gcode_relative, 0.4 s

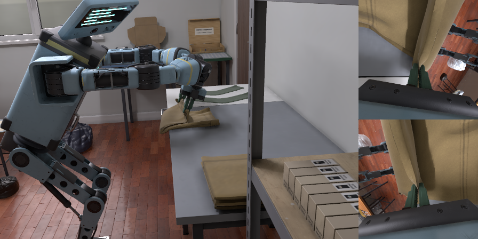R 572 -64 62, -37 -3 -93, 93 6 -37, 7. L 562 114 62, -37 -3 -93, -93 -4 37, 5. Base. Camera 448 -1601 570, 5 94 -34, 100 -8 -5

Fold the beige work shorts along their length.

T1 G91 G1 X1.1 Y-0.3 Z-2.5 A0.2 B-0.2 C0.0 S6.0
T2 G91 G1 X1.1 Y0.2 Z-2.5 A0.0 B0.0 C0.0 S0.0
